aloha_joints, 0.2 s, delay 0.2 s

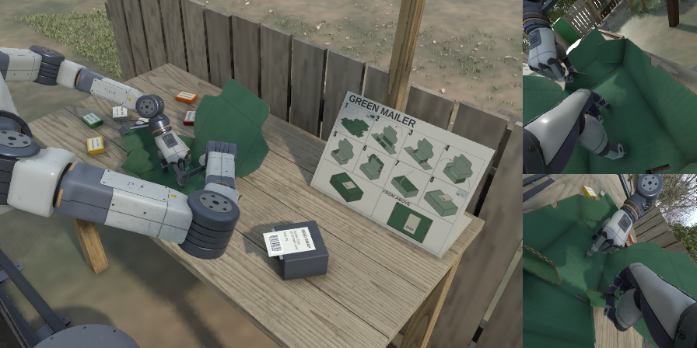R joints 63 38 -89 92 78 -33 -35, 547 -62 71, 24 3 -97, 16 98 8, 0, tips 16 38 106, 19 51 108, 7 44 64, -10 42 57, -22 41 52. L joints 55 39 -85 87 -85 45 126, 491 95 16, 1 -1 -100, -5 100 -1, 53, tips 16 1 124, 16 -90 126, 6 -44 72, -10 -41 64, -21 -39 59. Torso joints 768. Base. Camera 28 -958 956, 46 61 -64, 80 -61 -1
[0.967, 0.686, -1.478, 1.520, -1.492, 0.780, 2.204, 0.55, 0.016, 0.001, 0.124, 0.016, -0.090, 0.126, 0.006, -0.044, 0.072, -0.010, -0.041, 0.064, -0.021, -0.039, 0.059, 1.091, 0.672, -1.546, 1.613, 1.365, -0.581, -0.612, 0.00, 0.016, 0.038, 0.106, 0.019, 0.051, 0.108, 0.007, 0.044, 0.064, -0.010, 0.042, 0.057, -0.022, 0.041, 0.052, 0.768, 0.000, 0.000, 0.000]

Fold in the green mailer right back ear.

[0.937, 0.664, -1.485, 1.461, -1.484, 0.769, 2.158, 0.54, 0.015, -0.001, 0.125, 0.015, -0.093, 0.126, 0.006, -0.044, 0.072, -0.010, -0.041, 0.064, -0.021, -0.039, 0.059, 0.990, 0.716, -1.566, 1.733, 1.027, -0.502, -0.432, 0.00, 0.022, 0.061, 0.089, 0.025, 0.029, 0.089, 0.007, 0.045, 0.062, -0.011, 0.042, 0.056, -0.022, 0.042, 0.051, 0.767, 0.000, 0.000, 0.000]
